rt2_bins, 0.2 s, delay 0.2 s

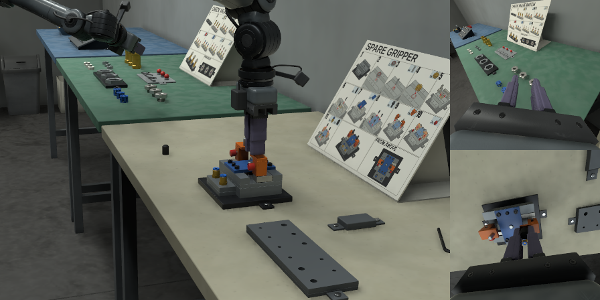R 553 -361 105, 1 0 -100, 1 -100 0, 15. L 496 477 191, 57 73 -38, 66 -69 -32, 29. Base. Camera 91 -1489 455, 32 90 -28, 94 -33 2

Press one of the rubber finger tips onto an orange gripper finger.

0 128 128 128 128 128 128 173 128 128 128 128 128 128 177 128 128 128
